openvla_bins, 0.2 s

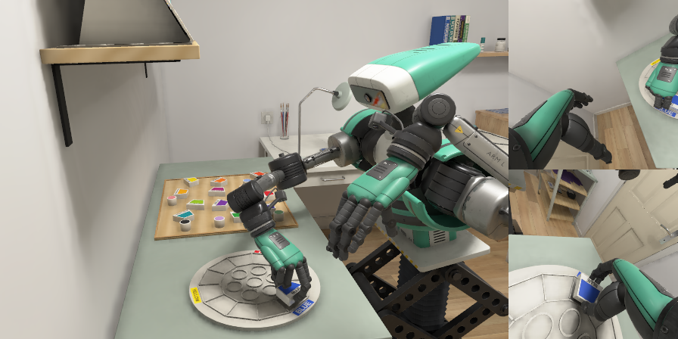R 75 259 873, 3 95 31, 75 19 -64, 40, tips 16 19 124, 23 74 125, 6 74 125, -10 43 56, -22 42 51. L 177 111 650, 2 95 32, 91 -15 39, 96, tips 15 12 123, 21 -106 124, 4 -106 125, -13 -107 122, -28 -104 102. Base. Camera 570, -2 -95 -32

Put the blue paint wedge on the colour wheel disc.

128 135 131 128 128 128 68 128 128 128 128 128 128 128 128 128 128 128 128 128 128 128 128 128 128 128 128 128 255 128 128 128 128 128 128 128 128 128 128 128 128 128 128 128 128 128 128
